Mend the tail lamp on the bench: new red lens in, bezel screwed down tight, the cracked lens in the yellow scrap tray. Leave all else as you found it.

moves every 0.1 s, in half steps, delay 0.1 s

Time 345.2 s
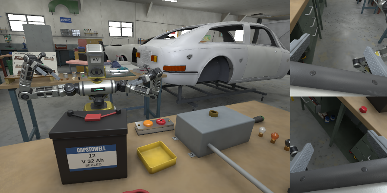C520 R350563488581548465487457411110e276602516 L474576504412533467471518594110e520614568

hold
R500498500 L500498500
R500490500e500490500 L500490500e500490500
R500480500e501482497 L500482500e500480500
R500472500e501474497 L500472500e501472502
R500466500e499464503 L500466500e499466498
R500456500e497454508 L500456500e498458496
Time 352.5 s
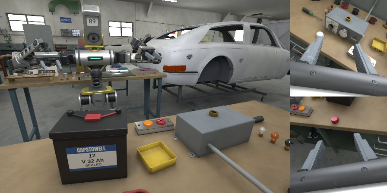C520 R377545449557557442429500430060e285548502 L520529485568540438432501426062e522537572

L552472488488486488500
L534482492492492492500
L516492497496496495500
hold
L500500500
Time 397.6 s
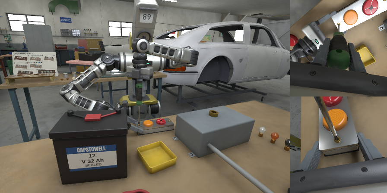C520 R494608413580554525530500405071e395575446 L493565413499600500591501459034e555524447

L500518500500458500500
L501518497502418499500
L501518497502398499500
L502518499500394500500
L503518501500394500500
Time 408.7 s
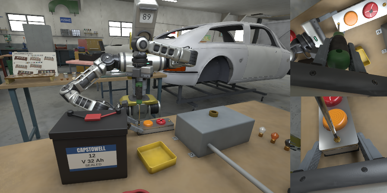C520 R494608413580554525530500405071e395575446 L493564412500600501593501463034e554524447

L500512500500456500500
L502506499500410500500
L502506499500388500500
L502506499500384500500
L502506499500384500500
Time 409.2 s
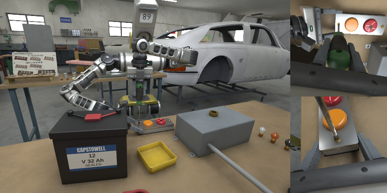C520 R494608413580554525530500405071e395575446 L493565413499600500597501523034e555524447

L500506500500384500500
L501506502500384500500
L501506502500384500500
L500506500500384500500
L500506500500384500500
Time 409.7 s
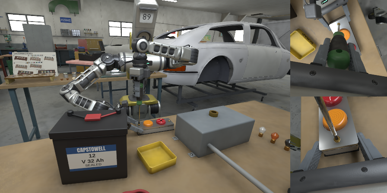C520 R494608413580554525530500405071e395575446 L493565413499600499527501596034e555522447

L500506500500382500500
L500506500500382500500
L500506500500384500500
L500506500500384500500
L500506500500384500500e500484504
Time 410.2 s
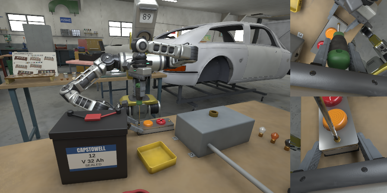C520 R494608413580554525530500405071e395575446 L493565413500600499428501570034e555519448

L500506500500384500500
L500506500500384500500
L499506498500384500500
L499506498500384500500
L499506498500384500500
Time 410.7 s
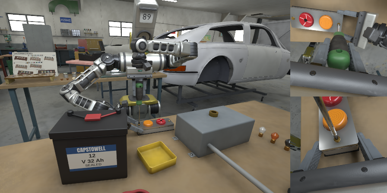C520 R494608413580554525530500405071e395575446 L492565413501600500404501471034e554515449

L499506498500384500500
L499506498500390500500
L500506500500430500500
hold
L502506499502494499500
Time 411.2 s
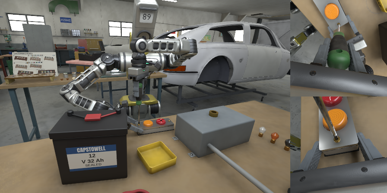C520 R494608413580554525530500405071e395575446 L492565413501600500457500409034e554512450

hold
L500506500
L500504500
L500498500
L500490500500508500500
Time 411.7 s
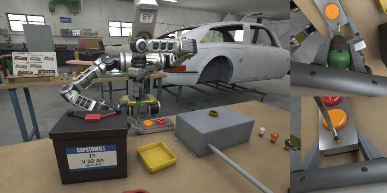C520 R494608413580554525530500405071e395575446 L492565413501600501458501409034e553512450

L501488502500548500500
L501494502500590500500
L500500500500608500500
L500500500500612500500
L503500501500614500500
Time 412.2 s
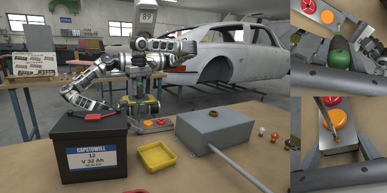C520 R494608413580554525530500405071e395575446 L492563413501600500411501454034e554514449

L503502501500614500500
L500500500500614500500
L500500500500614500500
L500500500500614500500
L502500499500614500500
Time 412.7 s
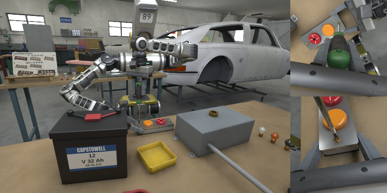C520 R494608413580554525530500405071e395575446 L493563413500600499417501556034e555517448

L502500499500614500500
L502500499500614500500
L502500499500614500500
L500500500502614499500
L499500498502614499500
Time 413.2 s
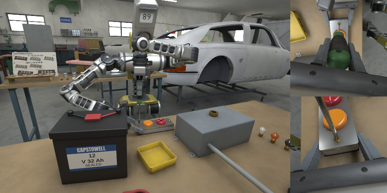C520 R494608413580554525530500405071e395575446 L493563413499600499510501600034e555520448

L499500498500614500500
L499500498500614500500
L500500500500614500500
L500500500500614500500
L499500498500614500500
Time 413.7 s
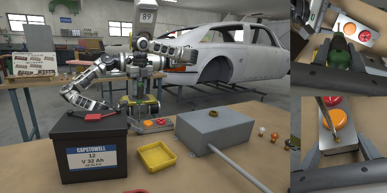C520 R494608413580554525530500405071e395575446 L493563413499600500592501539034e555523447

L497500499500614500500
L498502501500606500500
L500510500500566500500
L500516500500524500500
L500512500
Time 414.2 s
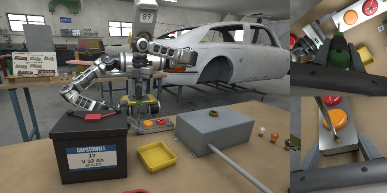C520 R494608413580554525530500405071e395575446 L493564412499600501591501459034e554525447

hold
hold
L501506497502452499500
L502506499502406499500
L502506499500390500500
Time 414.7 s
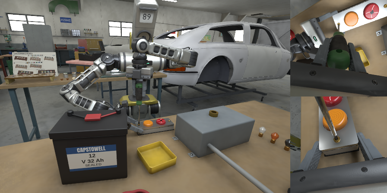C520 R494608413580554525530500405071e395575446 L493565412499600501598501481034e554525447

L501506502500388500500
L501506502500386500500
L501506502500386500500
L500506500500386500500
L500506500502386499500
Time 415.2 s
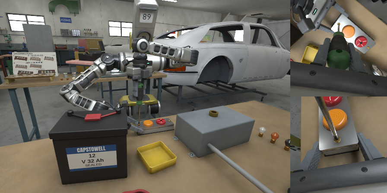C520 R494608413580554525530500405071e395575446 L493565413499600499567501574034e555523447

L500506500500386500500
L501506502500388500500
L501506502500388500500
L500506500500386500500
L500506500500386500500
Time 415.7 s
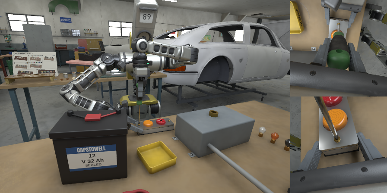C520 R494608413580554525530500405071e395575446 L493565413500600499470501595034e555521448

L500506500500386500500
L500506500500386500500
L500506500500386500500
L499506498500386500500
L499506498500386500500
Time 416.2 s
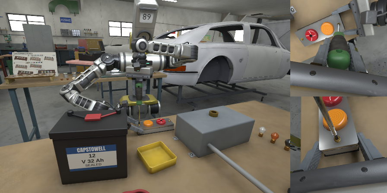C520 R494608413580554525530500405071e395575446 L493565413500600499402501521034e555519448

L499504498500386500500
L499504498500388500500
L500504500500388500500
L500504500500386500500
L499504498500386500500e494480505
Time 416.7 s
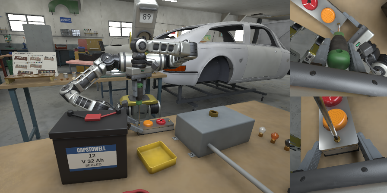C520 R494608413580554525530500405071e395575446 L492565413501600500432500426034e554516449

L499504498502386499500
L499504498500386500500
L502504499500394500500
L502504499500432500500
hold
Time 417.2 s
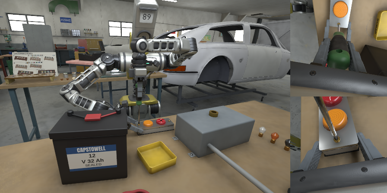C520 R494608413580554525530500405071e395575446 L492565413500600501524501403034e553511450

hold
hold
L500486500
L500470500499506498500
L501474502500544500500
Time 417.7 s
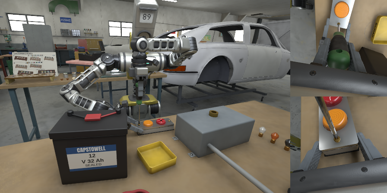C520 R494608413580554525530500405071e395575446 L493563412500600501528501404034e553510451

L503488503500584500500
L510496502500602500500
L512498503500606500500
L516498506502608499500
L521496508500608500500
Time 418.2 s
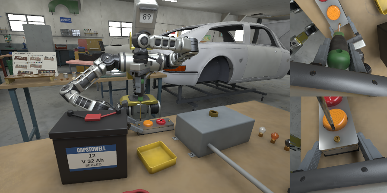C520 R494608413580554525530500405071e395575446 L495560413501600500449501414034e555511450

L524496509500606500500
L528496509500606500500
L531498510500608500500
L535498511500608500500
L535498511502606499500
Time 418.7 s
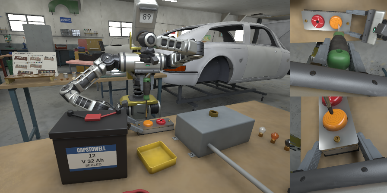C520 R494608413580554525530500405071e395575446 L502559416501600499400501498034e563514451

L538498512502606499500
L541498513500608500500
L541498513500608500500
L540500511500606500500e539496518
L540498511500606500500e537492519
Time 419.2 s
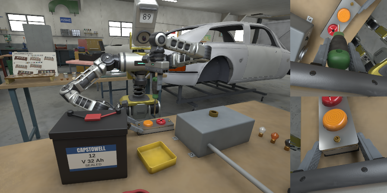C520 R494608413580554525530500405071e395575446 L513558419500600499445501583034e574519453

L540498511500608500500e535506515
L538500512502608499500e532510514
L535500511502606499500e530498517
L535500509500608500500e530498519
L532500508500608500500e526508515
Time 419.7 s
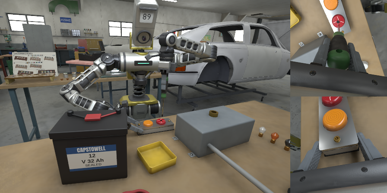C520 R494608413580554525530500405071e395575446 L523558422499600500541501591034e583518458

L527502508502606499500e522500514
L525502506502606499500e520496515
L520500506500608500500e515506509
L518502505500608500500e513502510
L512504503500608500500e511494510
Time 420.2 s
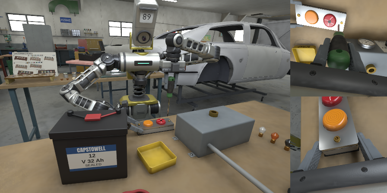C520 R494608413580554525530500405071e395575446 L530559424499600501599501514034e589519461

L508502503500608500500e506502504
L505502502500600500500
L502502499500562500500
L500500500500522500500
hold
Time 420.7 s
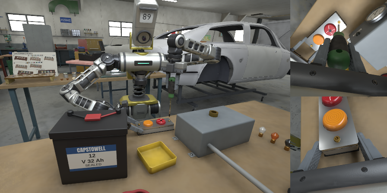C520 R494608413580554525530500405071e395575446 L532559424500600501580501440034e591521462

L500500500
L500502500
L503514501
L503528503
L503526503
L501518502
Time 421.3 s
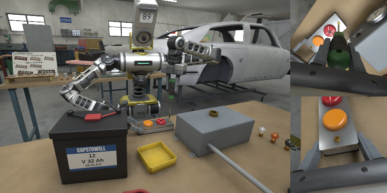C520 R494608413580554525530500405071e395575446 L532562425500600501580501440034e592522462

L500516500
L500516500500494500500
L500510500500458500500
L500508500502418499500e502490504
L502508499502398499500e502486505
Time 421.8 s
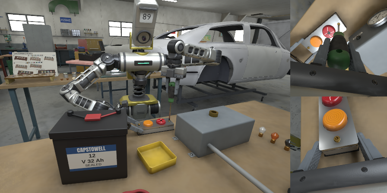C520 R494608413580554525530500405071e395575446 L532565425500600500587500451034e592524463

L503508501500394500500e502490505
L503508501500394500500e502490505
L503506501500396500500
L501506502500394500500
L501506502502402499500
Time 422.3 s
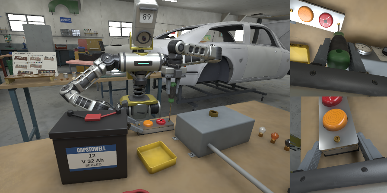C520 R494608413580554525530500405071e395575446 L533566425499600500590501544034e593520464

L500506500502438499500
hold
L502506499500496500500
hold
L500506500500492500500
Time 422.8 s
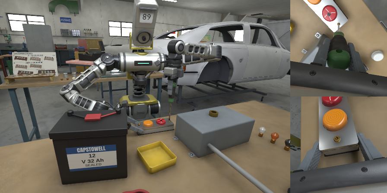C520 R494608413580554525530500405071e395575446 L533566425499600499560501580034e593519465

L500506500500456500500
L500506500500418500500e500486504
L501506502500400500500
L501506502500396500500
L500506500500394500500
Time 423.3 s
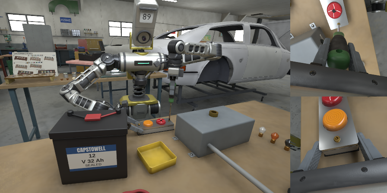C520 R494608413580554525530500405071e395575446 L533566425499600499514501599034e593516465

L500506500502394499500e495482502
L500506500502394499500
L500506500500394500500
L500506500500394500500
L500506500501394497500e490480502
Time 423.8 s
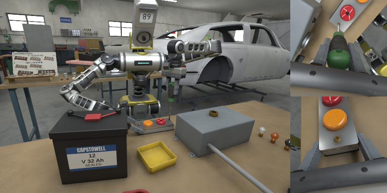C520 R494608413580554525530500405071e395575446 L533566425500600499425500566034e592512467

L500506500501396497500
L500506500499396498500
L500506500500394500500
L500506500502394499500e489476505
L500506500502394499500
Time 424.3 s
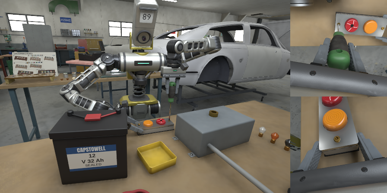C520 R494608413580554525530500405071e395575446 L532565425500600499403500475034e591507468

L500506500502402499500
L500506500502438499500
hold
hold
hold
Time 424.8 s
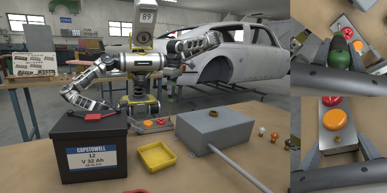C520 R494608413580554525530500405071e395575446 L532565425500600500440500420034e589503469

L500498500
L500490500500506500500
L500490500500546500500
L500494500500590500500
L500500500500610500500
L500500500500614500500e506518495
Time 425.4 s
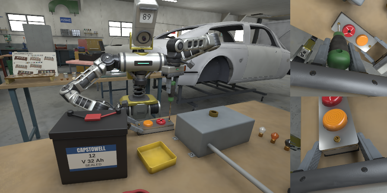C520 R494608413580554525530500405071e395575446 L532564425501600500416500445034e589505468

L500500500500614500500
L500500500500614500500
L503500501500612500500
L503500501500612500500
L502500499500614500500e505516496
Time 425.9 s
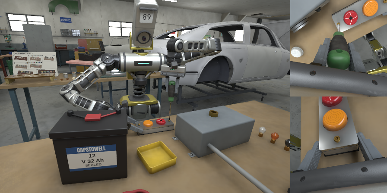C520 R494608413580554525530500405071e395575446 L532564425500600500412500547034e591511467

L499500498500614500500
L500500500500614500500
L502500499500614500500
L500500500500614500500e500514496
L499500498500614500500
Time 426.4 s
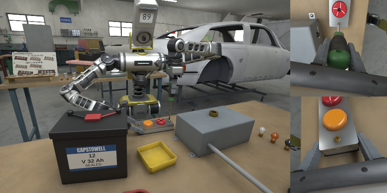C520 R494608413580554525530500405071e395575446 L533564425500600499499501600034e593516465

L499500498500614500500
L499500498500614500500
L499500498500614500500e498510495
L500500500500614500500
L500502500502614499500
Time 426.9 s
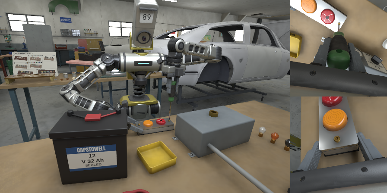C520 R494608413580554525530500405071e395575446 L533564425499600500587501549034e593520464

L499502498500614500500
L497500499500614500500
L498500501500606500500e498506496
L500508500500566500500
L500516500500516500500
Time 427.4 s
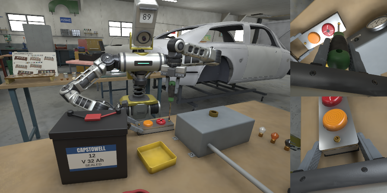C520 R494608413580554525530500405071e395575446 L532564425500600501586501449034e592524462

L501512502500458500500
L500506500500410500500
L502506499500388500500
L502506499500384500500
L503506501500384500500e503486507
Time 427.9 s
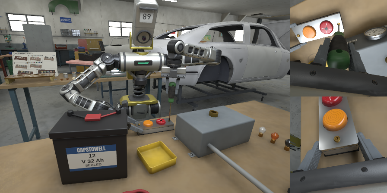C520 R494608413580554525530500405071e395575446 L532565425500600501600500491034e592523463

L501506502500384500500
L501506502500384500500
L500506500500384500500
L500506500500384500500e503484507
L500506500500384500500
